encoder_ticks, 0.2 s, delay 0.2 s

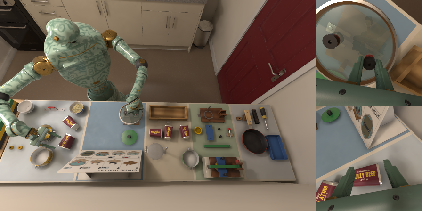R joints 28 80 -16 104 -96 65 -47, 519 -401 141, 54 45 -71, 65 -76 1, 60. L joints 91 21 -81 69 118 -114 70, 592 134 79, 0 0 -100, 25 97 0, 24. Torso joints 297. Base. Camera 1009 -11 1139, -32 27 -91, 55 83 5
2368,2957,1866,3227,957,2783,1509,60,3080,2283,1130,2829,3393,748,2850,24,297,0,0,2048

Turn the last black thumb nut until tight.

2369,2956,1866,3226,956,2784,1509,60,3031,2273,1218,2831,3359,679,2283,19,297,0,0,2048
